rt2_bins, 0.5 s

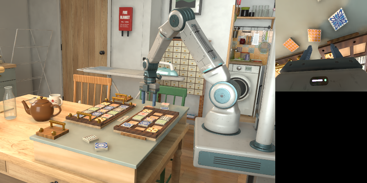R 438 -281 158, 0 0 -100, -91 41 1, 64. Base. Camera 201 1093 556, 21 -95 -23, -97 -23 4

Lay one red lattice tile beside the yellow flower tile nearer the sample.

0 131 100 121 128 127 101 106 128 128 128
